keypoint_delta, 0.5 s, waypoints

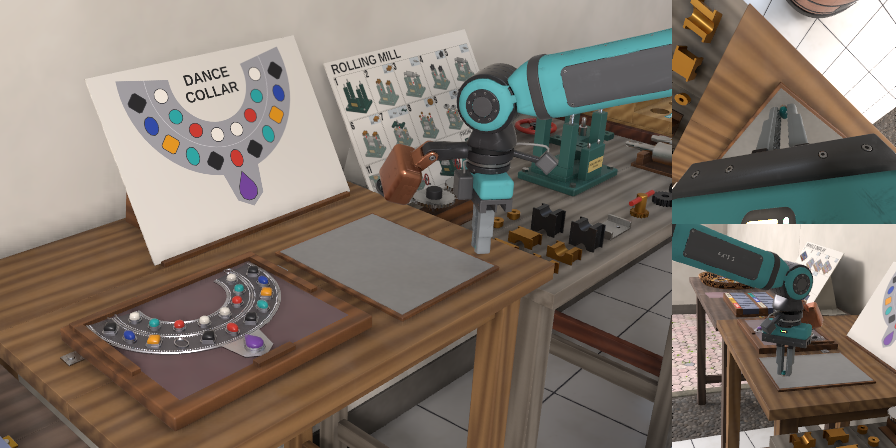R 222 582 1170, 0 100 0, 12 0 -99, 11. Camera 1450, 0 43 90, 100 -1 0

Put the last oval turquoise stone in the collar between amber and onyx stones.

R332467401508500489490500512
